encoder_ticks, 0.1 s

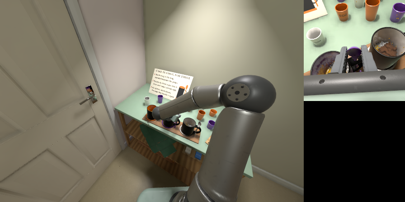R joints 37 29 60 130 -94 72 -43, 513 -49 143, 49 -65 -58, -80 -60 0, 25. Torso joints 424. Camera 18 147 668, 78 -2 -63, -3 -100 0
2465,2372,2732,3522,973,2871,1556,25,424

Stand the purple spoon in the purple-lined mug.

2452,2390,2717,3528,956,2878,1576,0,424
